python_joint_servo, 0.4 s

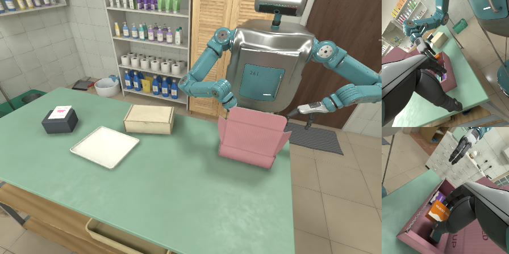R joints 49 27 -44 109 72 -81 -34, 430 -50 880, 3 5 -100, 0 100 5, 41, tips 15 13 124, 21 70 125, 4 70 125. L joints 28 69 -27 132 95 -60 -36, 350 194 913, 3 -14 -99, -17 98 -14, 82, tips 15 2 125, 21 -95 125, 5 -95 125. Torso joints 269. Base. Camera 1192 -54 1465, -74 -23 -63, -32 95 3
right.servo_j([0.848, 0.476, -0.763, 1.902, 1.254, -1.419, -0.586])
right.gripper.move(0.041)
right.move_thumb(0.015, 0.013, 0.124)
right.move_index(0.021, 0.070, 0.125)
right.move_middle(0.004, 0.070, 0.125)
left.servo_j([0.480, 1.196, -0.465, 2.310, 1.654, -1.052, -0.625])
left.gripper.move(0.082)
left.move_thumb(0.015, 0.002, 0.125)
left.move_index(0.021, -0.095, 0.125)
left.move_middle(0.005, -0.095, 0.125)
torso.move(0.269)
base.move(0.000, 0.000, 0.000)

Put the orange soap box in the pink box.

right.servo_j([0.757, 0.467, -0.810, 1.845, 1.181, -1.316, -0.663])
right.gripper.move(0.027)
right.move_thumb(0.015, 0.026, 0.123)
right.move_index(0.021, 0.063, 0.124)
right.move_middle(0.004, 0.066, 0.124)
left.servo_j([0.479, 1.196, -0.465, 2.310, 1.655, -1.052, -0.626])
